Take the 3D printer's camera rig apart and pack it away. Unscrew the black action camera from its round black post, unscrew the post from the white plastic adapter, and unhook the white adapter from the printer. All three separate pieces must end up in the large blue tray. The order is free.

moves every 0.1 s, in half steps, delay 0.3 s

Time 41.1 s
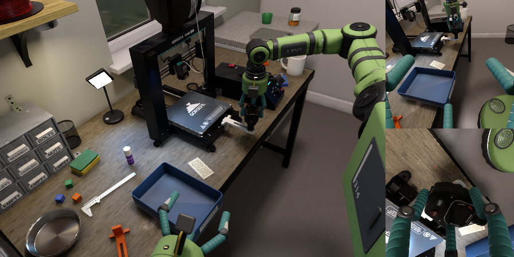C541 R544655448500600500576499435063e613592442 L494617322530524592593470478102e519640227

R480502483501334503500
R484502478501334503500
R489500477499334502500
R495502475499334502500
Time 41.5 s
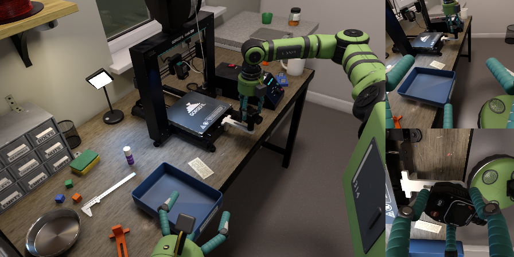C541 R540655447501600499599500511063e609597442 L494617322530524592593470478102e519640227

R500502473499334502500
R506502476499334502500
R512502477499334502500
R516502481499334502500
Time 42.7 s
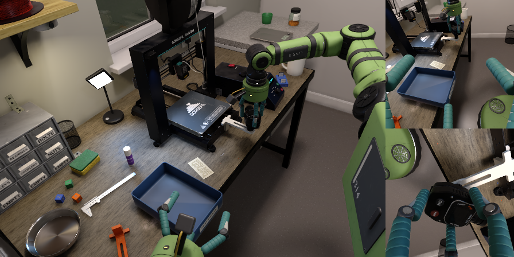C541 R543655439500600500410500544063e613592442 L494617322530524592593470478102e519640228

hold
R500490500
hold
hold
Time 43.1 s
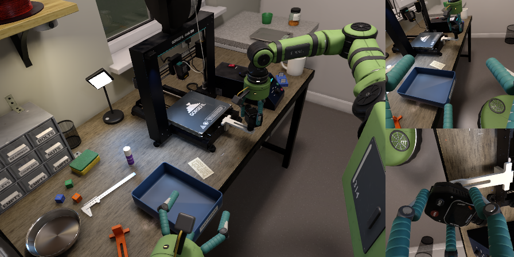C541 R544652439500600500405500530063e613592441 L494617323530524592593470478102e519640228

hold
R487488491504500506500
R470480480509502513500
R444480465517504524500
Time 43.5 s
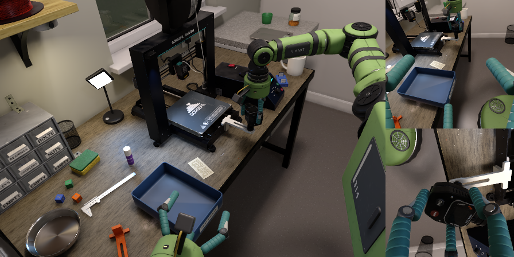C541 R544651439500600500405500530063e613592441 L494617323530524592593470478102e519640228

R426488451522506531500
R412498444524506537500
R402502437524506541500
R394504430520506539500
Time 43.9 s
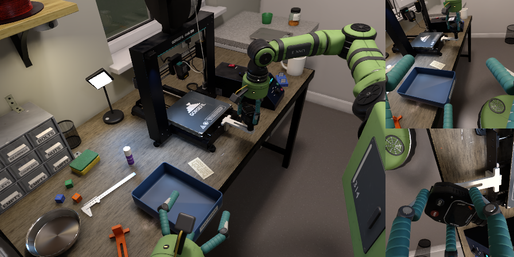C541 R539649436493600505405492531063e613592442 L494617323530524592593470478102e519640227

R387506422514506539500
R382508418508508533500e386598487
R382510415500506527500e379594474
R382512415495506520500e374582465
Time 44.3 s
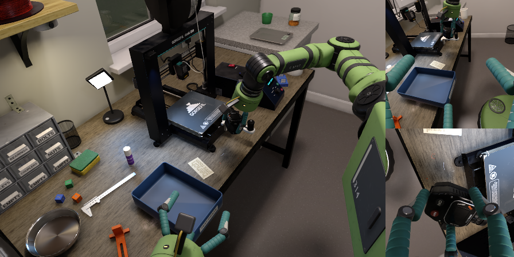C541 R524649426473595518411468532063e605602443 L494617323530524592593470478102e519640227

R382514413487504512500e372574453
R384516414485506503500
R384516414482506495500
R387518413482506486500
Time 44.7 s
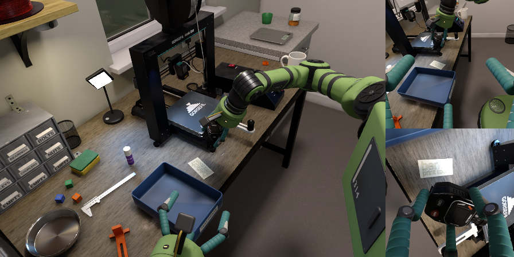C541 R505651413461590520417456535063e587617440 L494617323530524592593470478102e519640227

R389520414482506478500
R394522417482506469500
R401522421481506461500
R409524427483506458500
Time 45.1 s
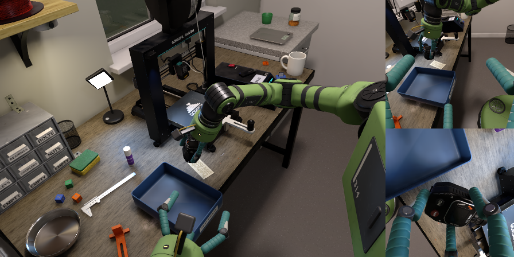C541 R487654400464593512417463542063e566625430 L494617323530524592593470478102e519640227

R416526431486506457500
R432536443489506465500
R450546457491504473500
R472542477495502484500
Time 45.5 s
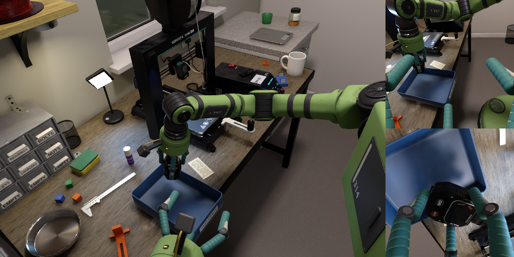C541 R472658388485599504413485547063e544624414 L494617323530524592593470478102e519640227

hold
hold
hold
hold
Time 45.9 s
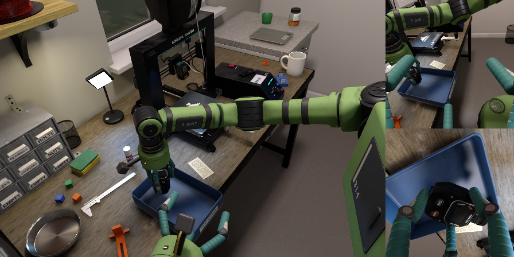C541 R464664381500600500413500549063e531618399 L494617322530524592593470478102e519640227

hold
R500526500
R498552499
R498580499
R496590498
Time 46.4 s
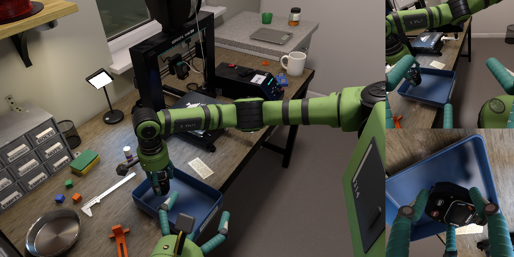C541 R464665381500600500413500549063e531618397 L494617322530524592593470478102e519640227

R498576499
R498554499
R500528500
hold
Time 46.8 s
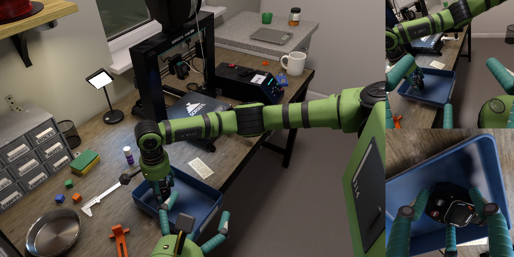C541 R463677381501600500413501549063e531621396 L494617323530524592593470478102e519640227

R500504500
hold
hold
hold
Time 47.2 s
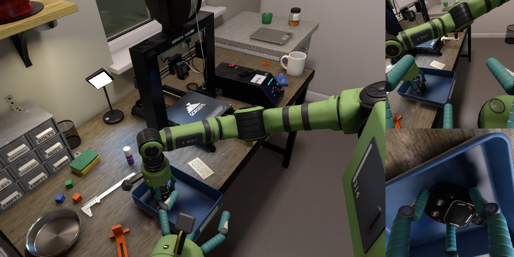C541 R463682381500600500413500549063e532624394 L494617323530524592593470478102e519640227

R500500500500500500511
hold
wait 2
R500484500
R500454500
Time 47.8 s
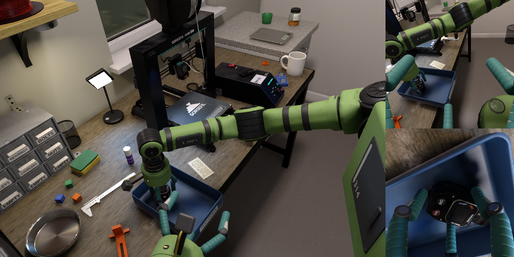C541 R463682381500600500413500549075e532624394 L494617322530524592593470478102e519640227

R506418505500508504497e506488528
R519390516502524510500
R536394532503548521492
R554418548502574532500e572522602
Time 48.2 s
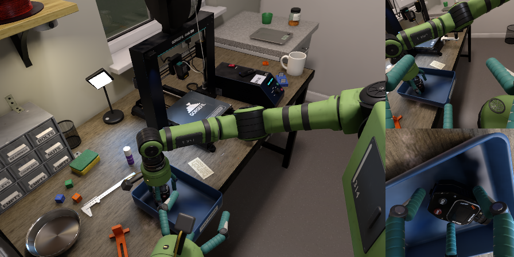C541 R463680381500600500413500549075e531623395 L494617323530524592593470478102e519640227

R570446560500594540495e598534612
R584464569493608546500
R592472576486618549497
R599474579477624549500
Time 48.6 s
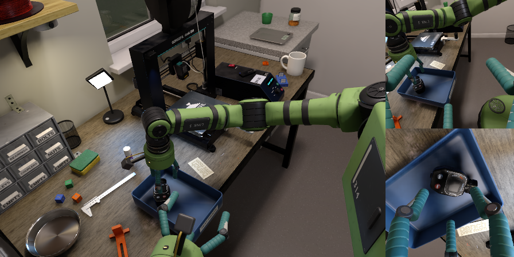C541 R467664384491600502424492565066e537623405 L494617322530524592593470478102e519640228

R601474583471628544500
R605476585465630538500e632512567
R606480587461630532500
R609482587460630527500
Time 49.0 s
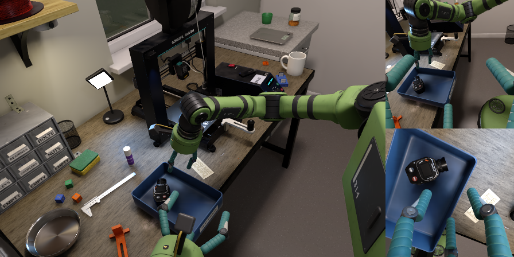C541 R480659395469594509477483596058e555630421 L494617322530524592593470478102e519640228

R610486587458630521497e613486542
R611486586455630518497e612468541
R611490586452630511500e609460537
R611492586449630508500e608444535
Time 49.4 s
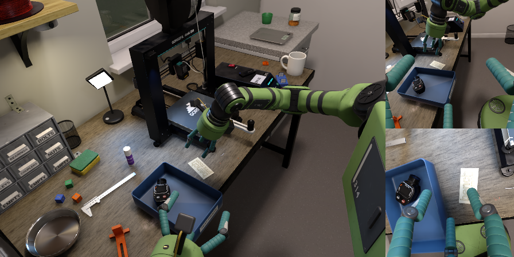C541 R496655409459590517546504589058e575632430 L494617322530524592593470478102e519640228

R612494584446630500500e604426533
R611496581447630493500e596422527
R608498579447630484497e581418521
R607498577449630476500e567424514
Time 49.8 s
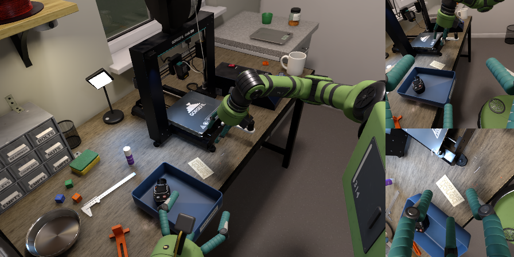C541 R513653422465591521589527536055e592627436 L494617322530524592593470478102e519640228

R601504571454624472500e548446507
R588514560464606473500e535462502
R567524545474582476500e525484499
R542522528486550484500e512492499
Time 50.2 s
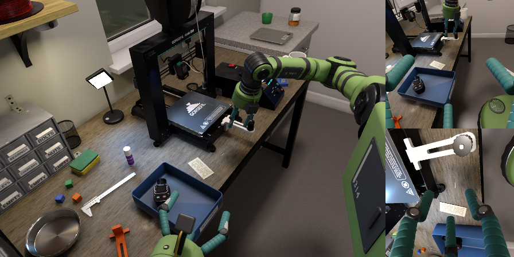C541 R530653434482598513590522463052e607615440 L494617322530524592593470478102e519640228

hold
hold
R502502501501502498500
hold
